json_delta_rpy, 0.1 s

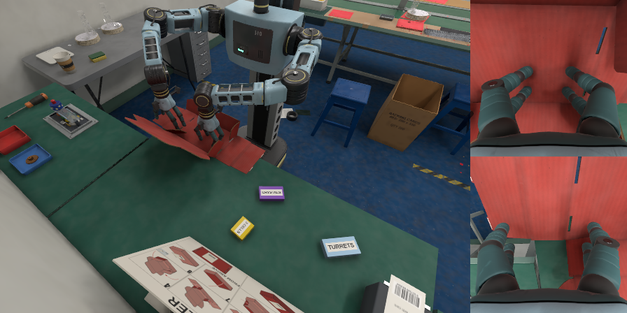R 532 -154 843, 1 0 -100, 2 100 0, 112, tips 19 -66 131, 19 66 131, -19 66 131, -19 -67 131. L 505 48 817, 0 0 -100, 2 100 0, 47, tips 19 32 130, 19 -31 130, -19 -36 131, -19 30 130. Base. Camera 968 498 1489, -51 -36 -78, -56 83 -1

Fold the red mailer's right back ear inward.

{"right": {"position": {"x": -10.0, "y": -18.7, "z": 1.1}}, "left": {"grip": 0.49}}
